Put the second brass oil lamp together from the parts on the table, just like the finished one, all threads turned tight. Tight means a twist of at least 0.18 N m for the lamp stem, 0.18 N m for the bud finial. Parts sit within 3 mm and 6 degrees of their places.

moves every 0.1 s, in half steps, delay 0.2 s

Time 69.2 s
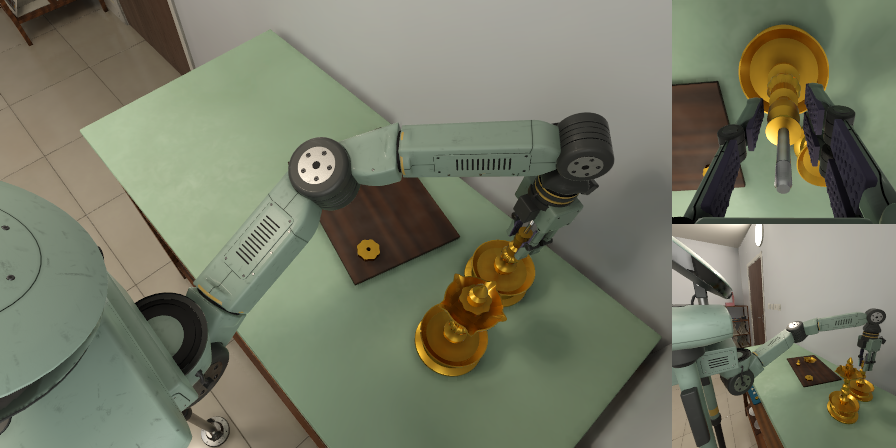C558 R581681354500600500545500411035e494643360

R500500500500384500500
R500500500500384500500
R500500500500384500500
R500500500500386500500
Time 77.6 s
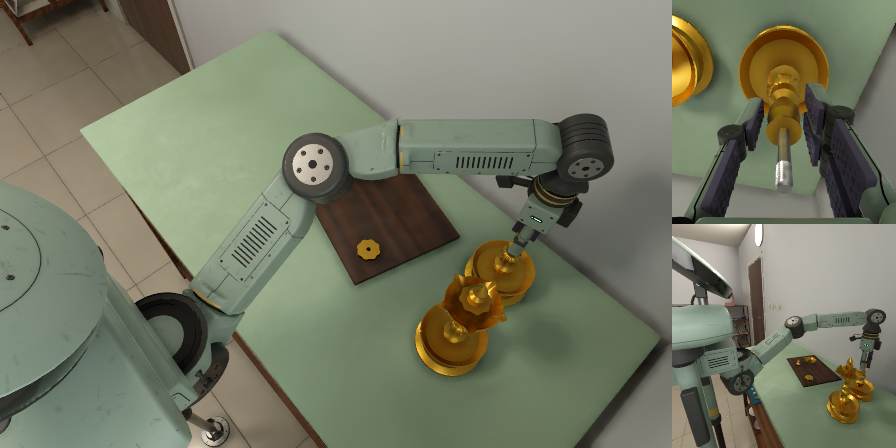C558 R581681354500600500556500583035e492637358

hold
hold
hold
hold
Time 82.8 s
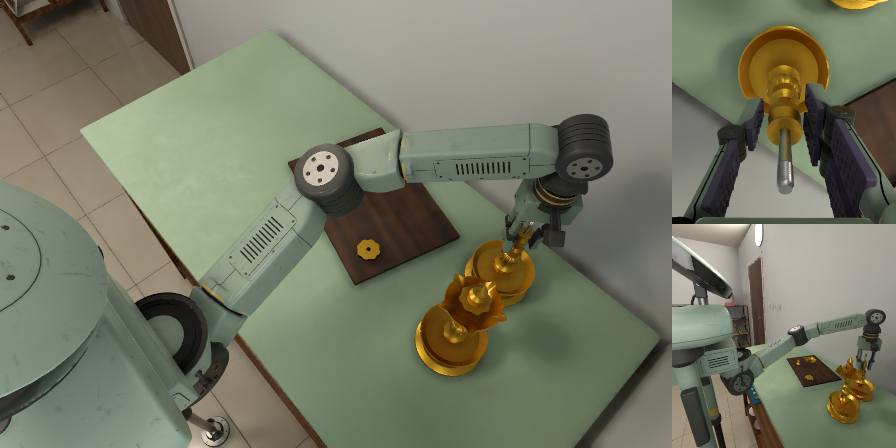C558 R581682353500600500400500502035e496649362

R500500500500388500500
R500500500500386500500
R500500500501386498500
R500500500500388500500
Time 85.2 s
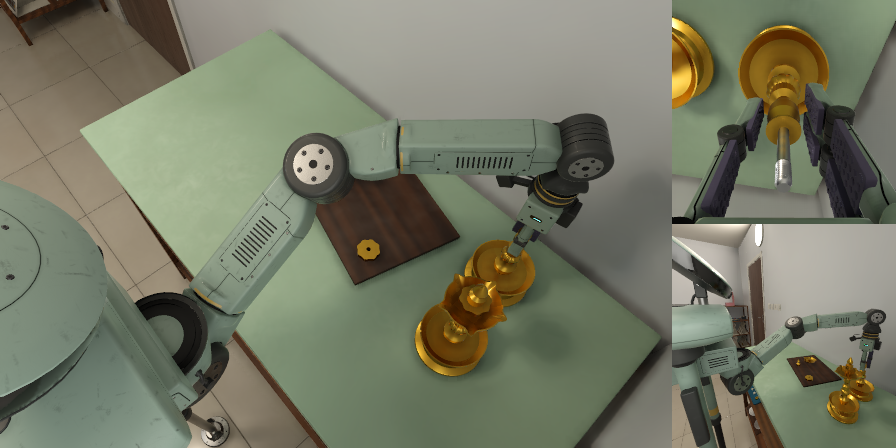C558 R581681354500600500559500581035e493637358

hold
hold
R500500500
hold
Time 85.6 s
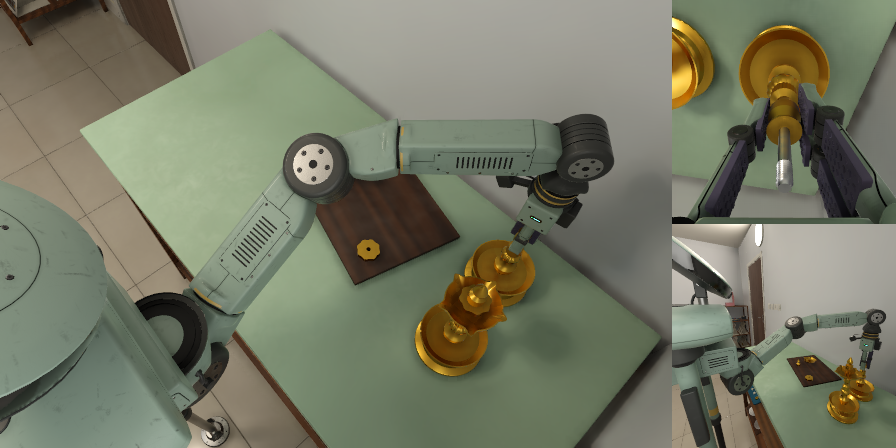C558 R581681354500600500559500580023e493637358

R500500500500502500500
R500500500500534500500
R500500500500576500500
R500500500500600500500
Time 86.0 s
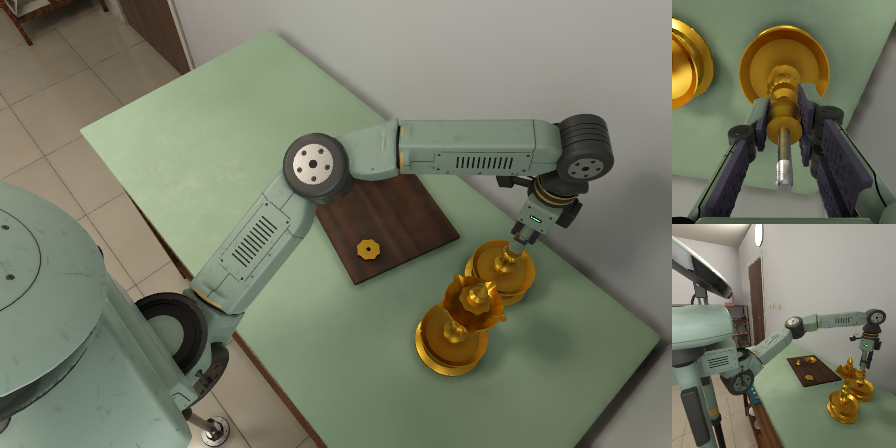C558 R581681354500600500561500579023e493637358

R500500500500606500500
R500500500500610500500
R500500500500610500500
R500500500500610500500
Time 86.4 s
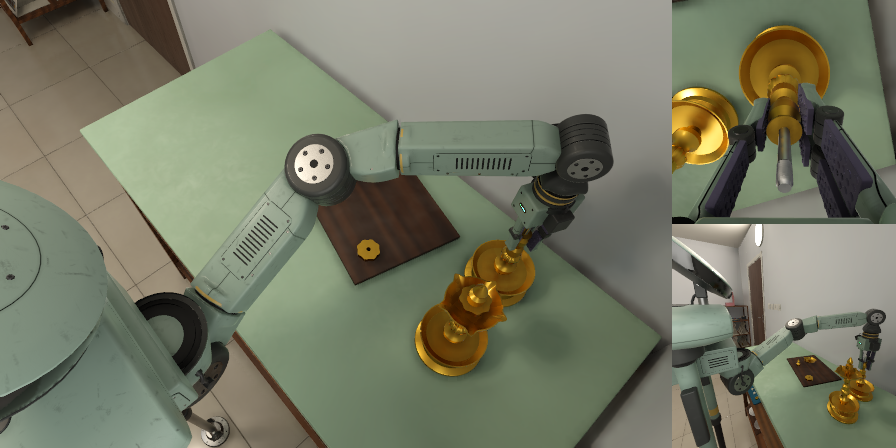C558 R581682354500600500598500521023e493640359

R500500500500608500500
R500500500500608500500
R500500500500610500500
R500500500500610500500
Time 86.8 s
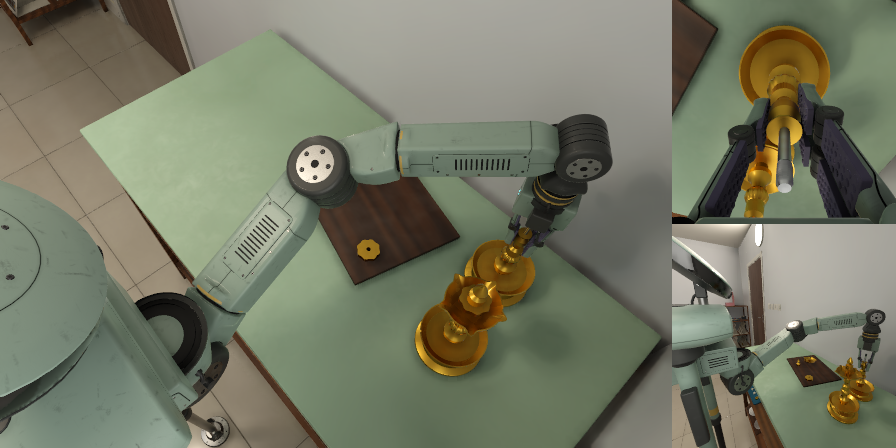C558 R581682354500600500584500446023e494642361

R500500500500608500500
R500500500500606500500
R500500500500608500500
R500500500500608500500
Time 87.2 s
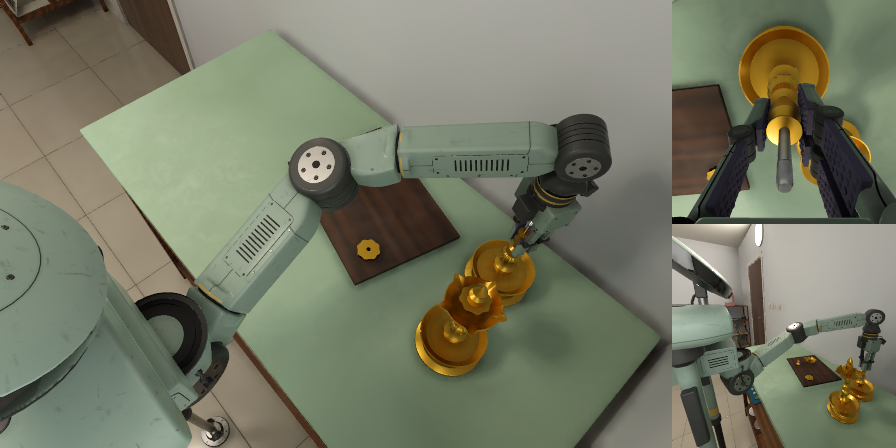C558 R581682354500600500523500403023e494645361

R500500500500610500500
R500500500500608500500
R500500500500610500500
R500500500500608500500
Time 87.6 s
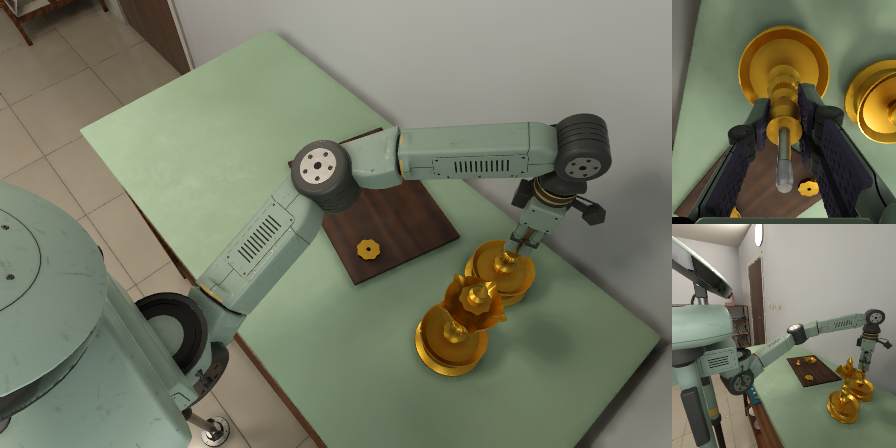C558 R581682354500600500448500414023e495647362

R500500500500610500500
R500500500500610500500
R500500500500610500500
R500500500500608500500
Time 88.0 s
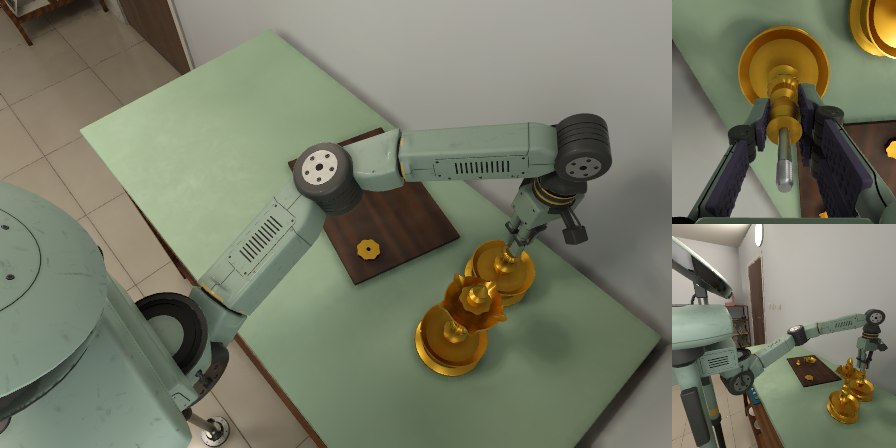C558 R581682354500600500403500475023e496649362

R500500500500496500500
hold
hold
hold
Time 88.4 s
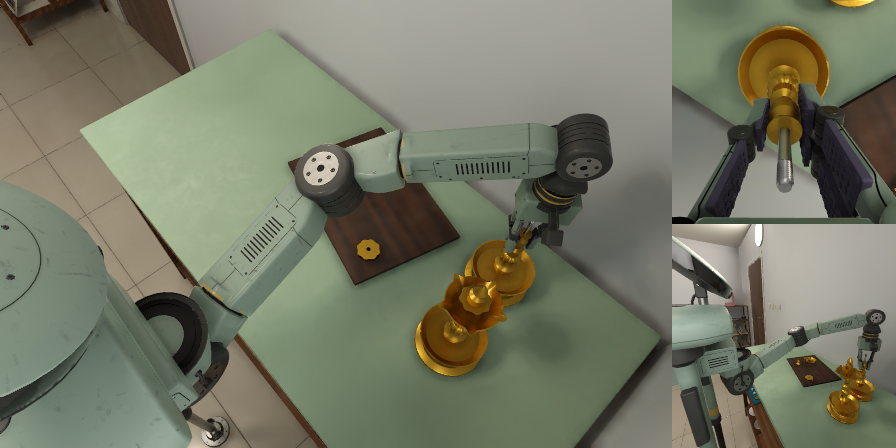C558 R581682354500600500400500504023e496650362

hold
R500498500500506500500
R500498500500512500500
R500498500500512500500
hold
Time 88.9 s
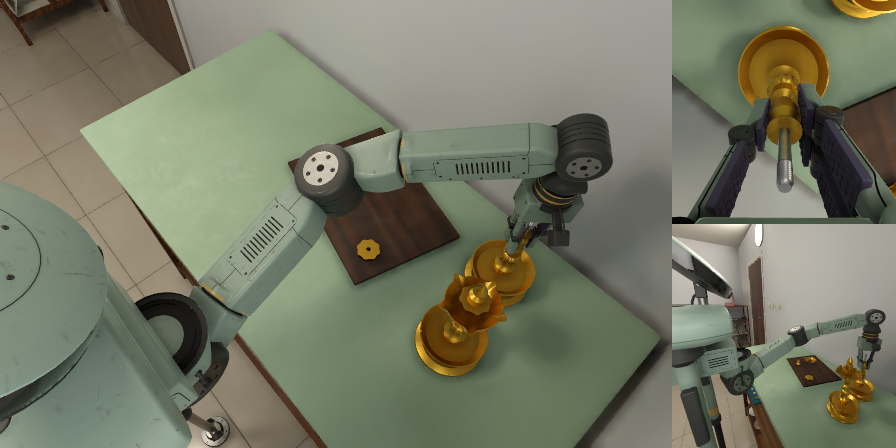C558 R581682354500600500400500504023e496650362

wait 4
R500496500
hold
hold
R500496500500502500521
hold
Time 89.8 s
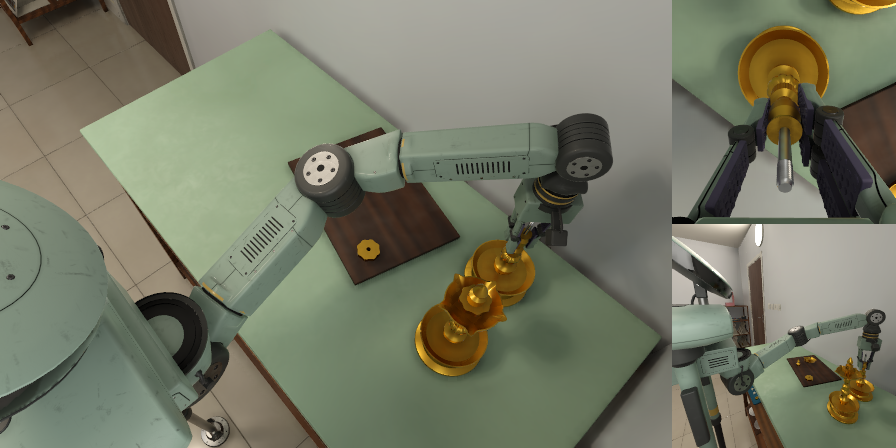C558 R581682354499600500400500507023e496650362

hold
hold
hold
hold
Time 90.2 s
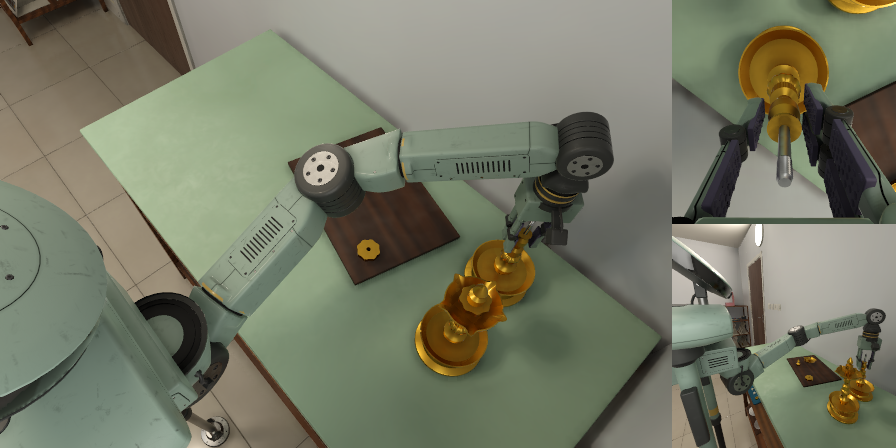C558 R581681354500600500400500508037e496649362

R500486500
R500460500
R500426500501498498500
R497400501
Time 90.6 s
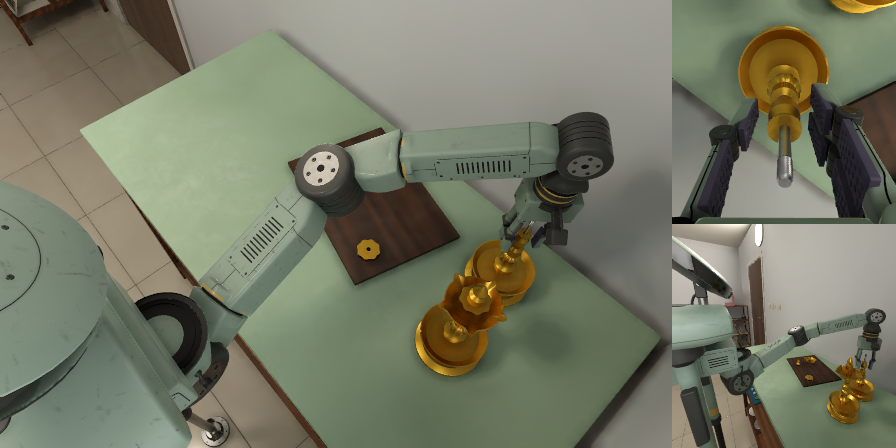C558 R581680354499600500400499508044e497649362

R490402508496484500491
R476430523484464499500
R460468541475446499500
R444492559470438495500
